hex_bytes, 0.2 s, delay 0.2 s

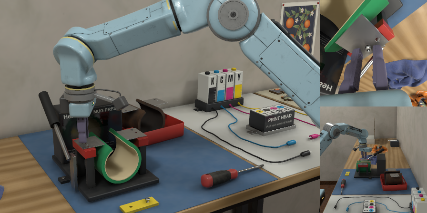R -171 365 906, 0 100 0, 0 0 -100, 18. Camera 497, 0 31 95, 100 0 0

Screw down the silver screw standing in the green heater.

8287F97FC8047FC2E8C0F
